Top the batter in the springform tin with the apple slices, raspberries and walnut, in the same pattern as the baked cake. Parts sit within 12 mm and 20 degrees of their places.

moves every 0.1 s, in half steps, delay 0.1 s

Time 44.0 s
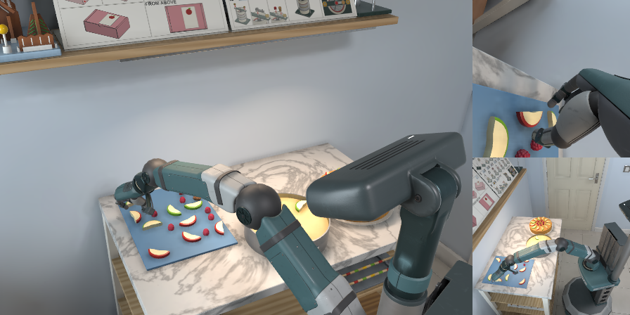C530 R423714537509589545402499521026t515518625i515575626m507543574e510648451

R502528501
R500520500
hold
hold
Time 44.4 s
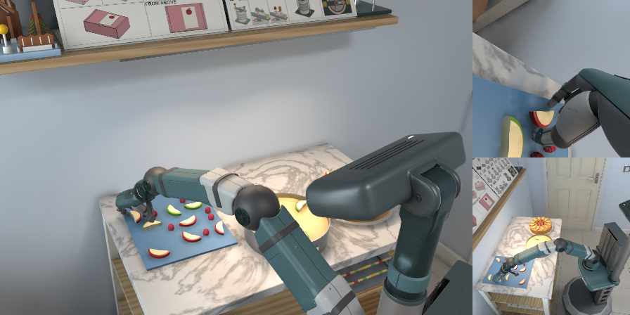C530 R423719538509589545402499522026t515518625i515575626m507543574e510650452

hold
Rt500513500i500486500
R500500500
Rt500512499i500492499
Rt500505499i500495499
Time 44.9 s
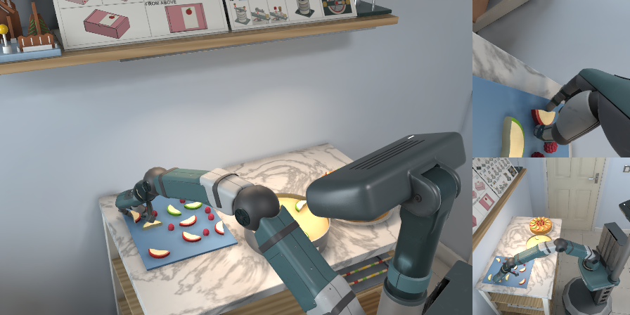C530 R423719537509589545402499522013t515527625i515566626m507543574e510650452

Rt500502499i501494498m500500499
Ri501492498m500500497
Rt500503499i501493499
Rt501504499i501495499m500500497
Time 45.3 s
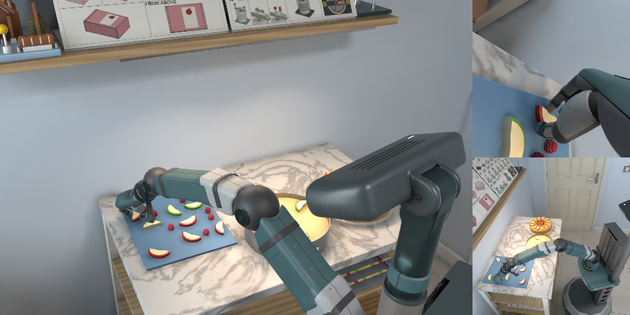C530 R423719537509589545402499522010t515528624i515563625m507544573e510650452

Rm500500497
hold
hold
R502488501
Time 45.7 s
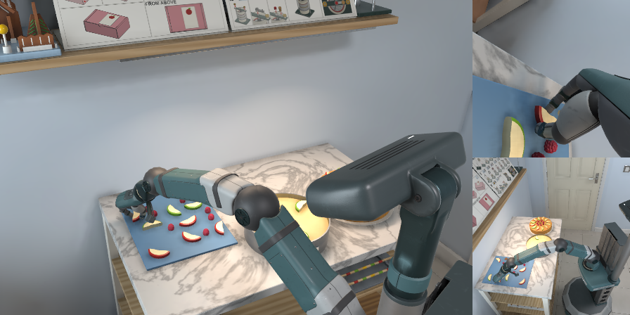C530 R423719537509589545402499522010t515528624i516562625m507544569e510650452

R507472500
R528454491501500498500
R555446482500500496500
R585448471501500494500
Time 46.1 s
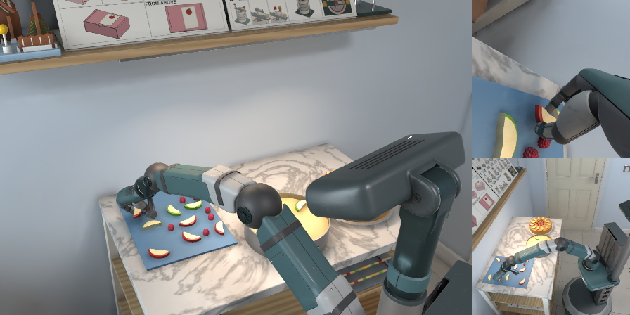C530 R425714537509589545402499522010t515528624i516562625m507544569e512646451

R607460466501500491500
R618470463501502491500
R621478461499502490500
R623484462499504490500
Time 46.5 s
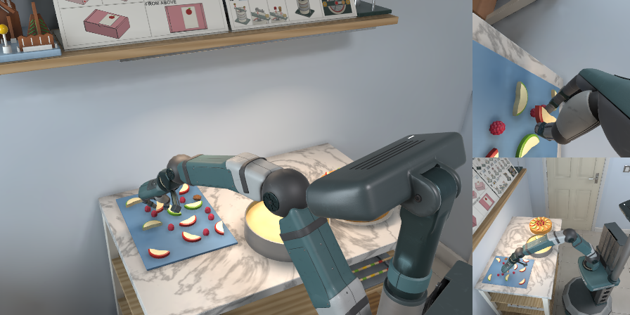C530 R446705530514588546403504522010t515528624i516562625m507544569e526631441

R625486463499504490500
R625488463499504490500
R625488463500504488500
R625490463499506490500
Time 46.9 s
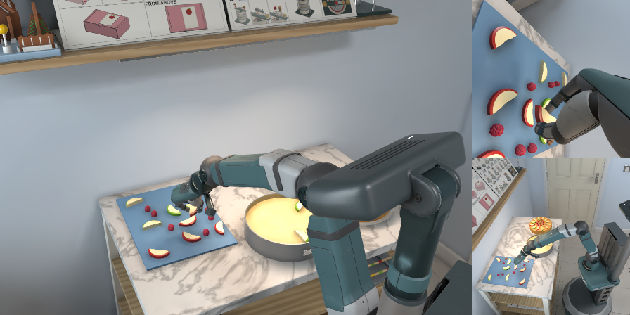C530 R471702521521586546404510525010t515528624i516562625m507544569e541621428

R626492464499508490500
R625494465497510489500
R625494465497510489500
R626496464497512489500
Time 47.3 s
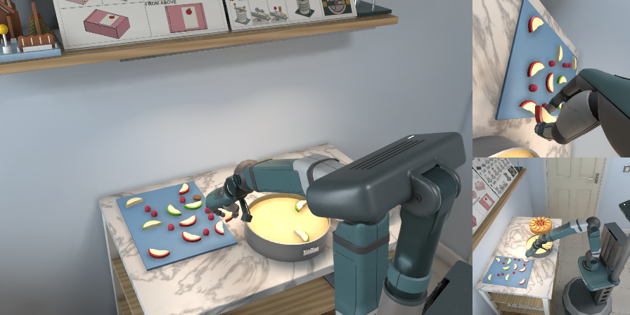C530 R497700513529585545406516529010t515528624i516562625m507544569e553617414

R626496464498514492500
R620498467498516492500
R608500471496516491500
R581502481497512493500
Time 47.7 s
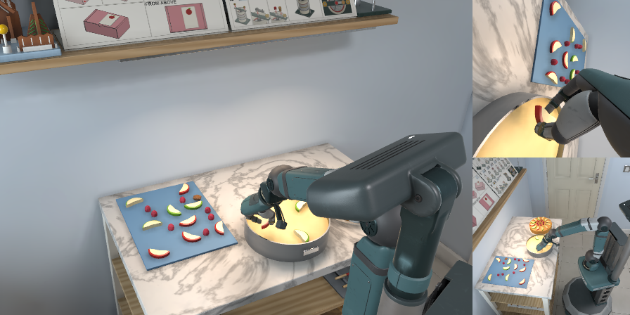C530 R521699505537583541410522538010t515528624i516562625m507544569e562617399

R553504490498508496500
R528504496
hold
hold
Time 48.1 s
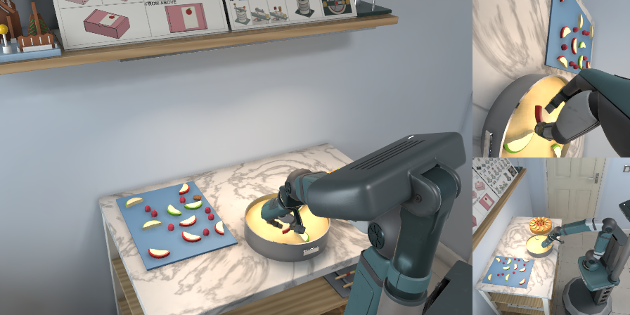C530 R533700501542582538413525543010t515528624i516562625m507544569e563617393

hold
R502500501500500500500
R502500501
hold
R503500502
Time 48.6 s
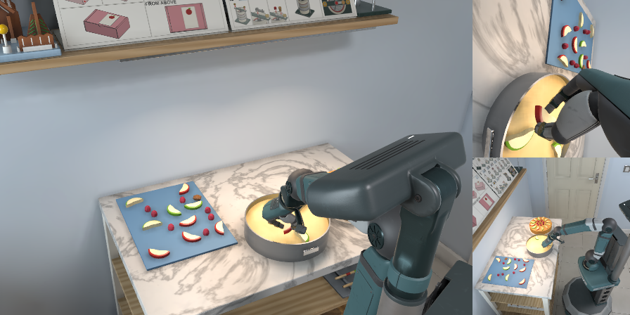C530 R533700501543582538413525543010t515528624i516562625m507544569e563617393

hold
R500500500500500500500
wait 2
R499514502
R496530502500498500500
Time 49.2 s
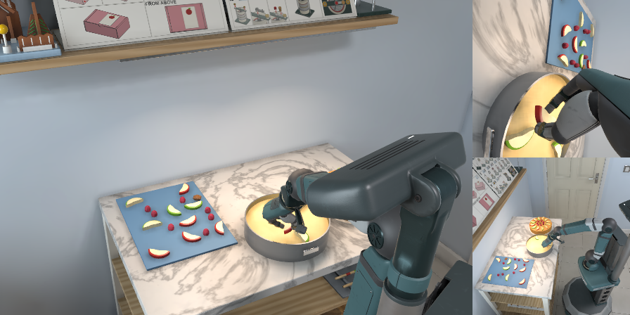C530 R534700502543582538413525543010t515528624i516562625m507544569e563617393

R496538500i500497499m500500499
R498534499
R500526500
R500516500
